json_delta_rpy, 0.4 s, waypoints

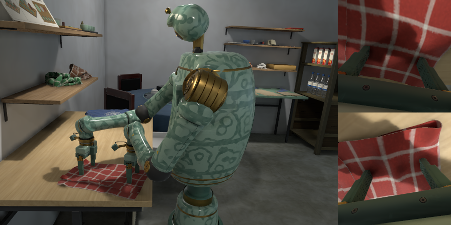R 504 -153 814, 0 0 -100, -27 -96 0, 90. L 283 -95 814, 0 0 -100, -26 -97 0, 90. Base. Camera 179 956 1397, -4 -96 -26, -100 3 5

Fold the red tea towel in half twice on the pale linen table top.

{"right": {"position": {"x": 9.5, "y": 27.1, "z": -1.4}, "rotation": {"roll": 0.3, "pitch": -0.6, "yaw": 10.7}}, "left": {"position": {"x": 1.0, "y": -14.2, "z": -2.3}, "rotation": {"roll": 0.0, "pitch": 0.0, "yaw": 10.4}}, "base": {"forward": 0.0, "left": 0.1, "turn_left": 0.0}}
